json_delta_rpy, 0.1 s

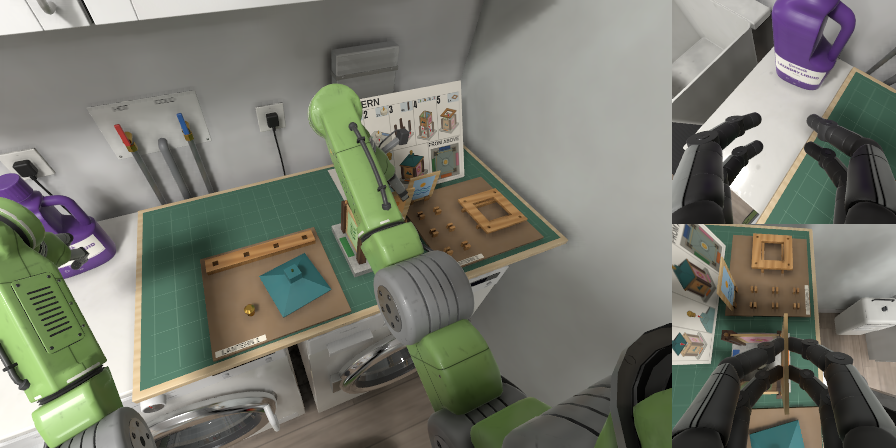R 584 -220 228, 4 -51 -86, -98 -21 8, 0, tips 19 -4 146, 18 9 146, -18 7 146, -18 -6 146. L 531 458 200, 41 40 -82, 70 -71 0, 50, tips 18 33 146, 18 -33 146, -18 -33 147, -18 33 146. Base. Camera 111 -13 711, 65 -12 -75, -17 -98 0

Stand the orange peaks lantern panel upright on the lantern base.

{"right": {"position": {"x": 0.0, "y": -0.1, "z": -1.7}}}
